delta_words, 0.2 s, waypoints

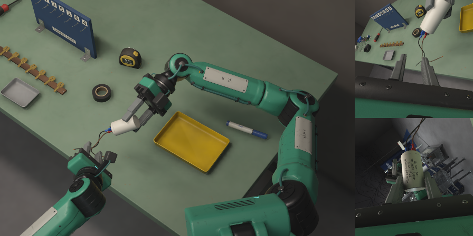R -115 1351 904, -62 24 -75, 45 89 -9, 39. L -212 1341 805, -5 46 89, 65 69 -32, 30. Camera 2427, 1 83 56, 100 -1 0

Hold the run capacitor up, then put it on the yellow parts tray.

R right 14 down 20 away 14 tipaway 14 cw 3 tipleft 6 close 10 L left 3 up 5 near 15 tipaway 0
